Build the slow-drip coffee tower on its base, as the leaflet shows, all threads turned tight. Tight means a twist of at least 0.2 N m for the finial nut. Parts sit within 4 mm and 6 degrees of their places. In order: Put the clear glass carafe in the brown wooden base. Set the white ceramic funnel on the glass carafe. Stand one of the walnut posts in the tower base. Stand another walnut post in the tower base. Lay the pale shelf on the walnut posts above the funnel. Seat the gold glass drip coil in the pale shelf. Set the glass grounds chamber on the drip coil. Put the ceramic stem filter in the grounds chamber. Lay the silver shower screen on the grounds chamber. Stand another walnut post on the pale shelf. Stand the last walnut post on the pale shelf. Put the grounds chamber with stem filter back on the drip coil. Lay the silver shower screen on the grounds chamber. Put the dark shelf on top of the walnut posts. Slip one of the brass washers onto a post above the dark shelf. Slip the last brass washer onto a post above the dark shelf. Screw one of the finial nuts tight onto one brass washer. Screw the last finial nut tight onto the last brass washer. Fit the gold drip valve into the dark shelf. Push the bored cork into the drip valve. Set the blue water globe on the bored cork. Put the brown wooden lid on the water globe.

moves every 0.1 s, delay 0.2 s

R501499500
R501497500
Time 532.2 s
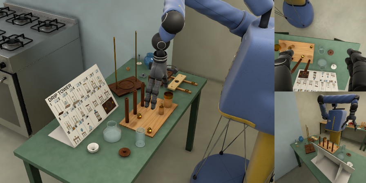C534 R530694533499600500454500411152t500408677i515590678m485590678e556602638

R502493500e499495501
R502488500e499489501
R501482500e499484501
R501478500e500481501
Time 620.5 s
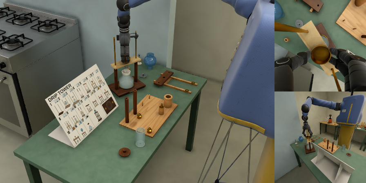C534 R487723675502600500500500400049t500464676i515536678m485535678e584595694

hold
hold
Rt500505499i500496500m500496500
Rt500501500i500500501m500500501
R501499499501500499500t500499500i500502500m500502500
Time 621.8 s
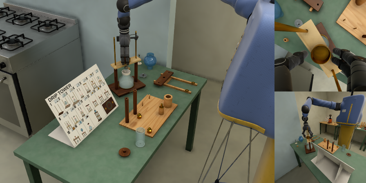C534 R487724675502600500500500400076t500450677i515548678m485550678e584596694

Rm500494501
hold
Rm500494500
R500493498m500497500
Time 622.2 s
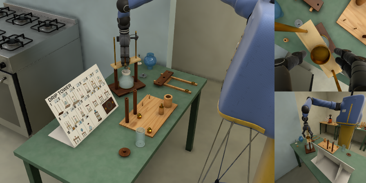C534 R487724675502600500500500400083t500448676i515550678m485557678e584596694

R500483498
R501477497
R502478494
R504483484
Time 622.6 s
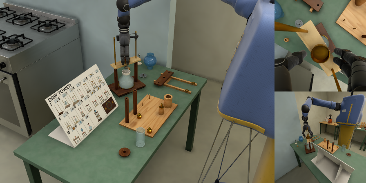C534 R487722675502600500500500400081t500448676i515550678m485551678e584595694

R508489469e499494498
R512493457e497495497
R514495450
R515497446
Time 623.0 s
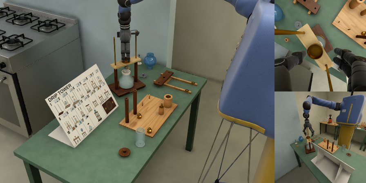C534 R489715668501600500500500400080t500448676i515550678m485551678e586591694

R514500446
R514502447e488502493
R514504447500499500500
R514505446
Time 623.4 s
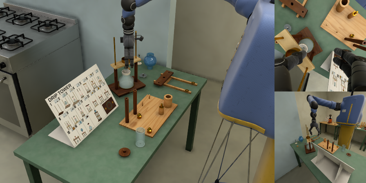C534 R495714646501600501500501400080t500448676i515550678m485551678e583590692

R513506447
R513508447
R512510447e477509485
R512512447e474509481
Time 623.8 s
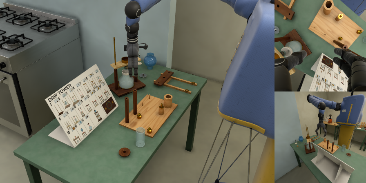C534 R500717624501600501500501400080t500448676i515550678m485551678e576591688

R511513447499499500500e475511482
R510515448
R509516448
R508519449500499500500
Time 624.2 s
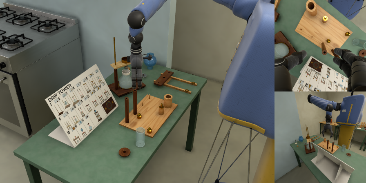C534 R505722602501600501501501400080t500448676i515550678m485551678e565595679

R506520449e470517472
R505521449
R503522450
R502523451
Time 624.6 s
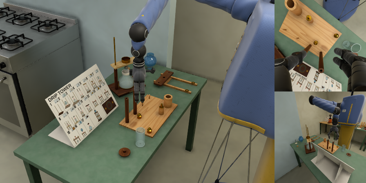C534 R509730581501600501502501400080t500448676i515550678m485551678e551602667

R501523450
R500520450e474521461
R499517450500499501500e475517461
R500515456e480515466
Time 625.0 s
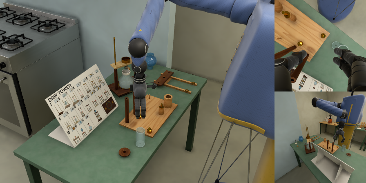C534 R509741560502600501502501400080t500448676i515550678m485551678e539612652

R500514467
R501510480
R500502492
R501500498
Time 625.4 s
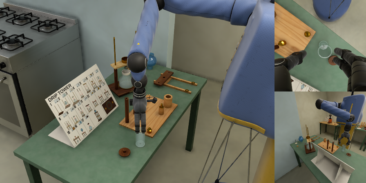C534 R509748542501600501502501400080t500448676i515550678m485551678e530618636

hold
hold
R500502499t500505500i500495500m500495500
R501506499499500501500
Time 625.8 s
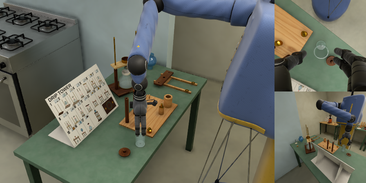C534 R509749540501600501503501400080t500448676i515550678m485551678e529619634

R501510498t500505500m500495500
R501511498t500505500i500495500m500495500
R501512498t500505500i500495500m500495500
R500511499t500505500i500495500m500495500
